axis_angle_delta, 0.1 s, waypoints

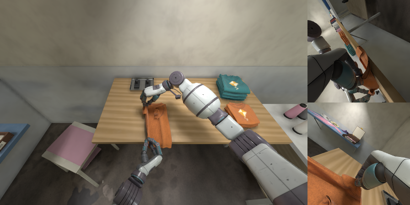R 703 48 90, 0 35 -94, -8 93 35, 0, tips 21 51 154, 26 68 156, 6 63 156. L 462 25 51, 98 19 -11, -17 98 13, 0, tips 22 -46 154, 32 -63 155, 6 -57 153. Base. Head 0 48. Camera 190 0 672, 67 0 -74, 0 -100 0

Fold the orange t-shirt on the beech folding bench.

right position: 0.0 -1.7 -0.4; rotation: 1.00 0.00 0.00 1.5; gripper: 0.0; thumb: 0.3 3.0 -1.3; index: 0.3 -2.3 -0.9; middle: 0.2 -1.2 -0.6
left position: 0.0 -1.2 -0.2; rotation: 1.00 0.02 -0.01 15.5; thumb: 0.3 -3.1 -1.3; index: -0.4 2.2 -1.0; middle: 0.1 0.5 -0.3
base: 0.0 0.0 0.0
head: -0.3 0.0
